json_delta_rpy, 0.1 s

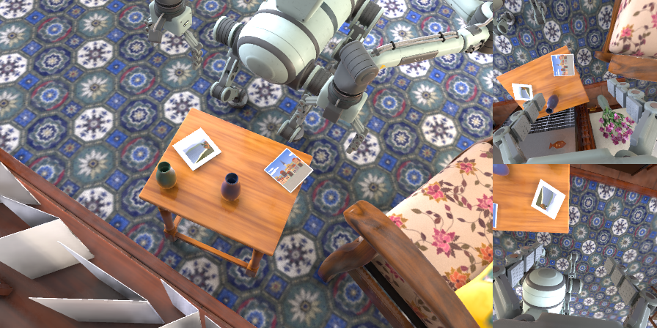R 566 -102 687, 0 0 -100, 0 -100 0, 116. L 568 325 717, 3 0 -100, 0 100 0, 116. Camera 1122 404 1565, -41 -19 -89, -55 83 7

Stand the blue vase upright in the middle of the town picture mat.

{"right": {"position": {"x": 0.0, "y": -0.1, "z": 0.0}}, "left": {"position": {"x": 11.6, "y": -16.9, "z": -13.5}, "rotation": {"roll": 0.2, "pitch": -2.4, "yaw": 0.5}, "grip": 0.87}}
